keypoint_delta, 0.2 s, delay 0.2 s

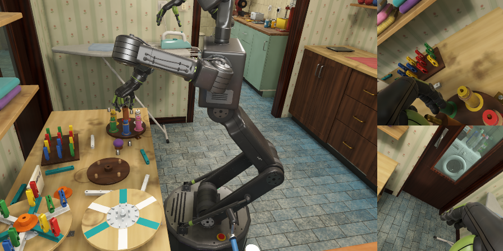R -94 230 1550, 0 100 0, -100 0 6, 96, tips 15 -12 123, 21 106 124, 4 106 125, -13 107 122, -28 104 102. L -266 544 1120, 0 100 0, 89 0 45, 40, tips 15 -20 124, 23 -75 125, 7 -74 125, -10 -40 66, -21 -39 59. Base. Camera 1437, 3 49 87, 100 -5 0

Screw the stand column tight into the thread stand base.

R500500500500500499500500499 L501501500458499516541499481t501493500i500505500m500505500r500500499l500500500 B500500500
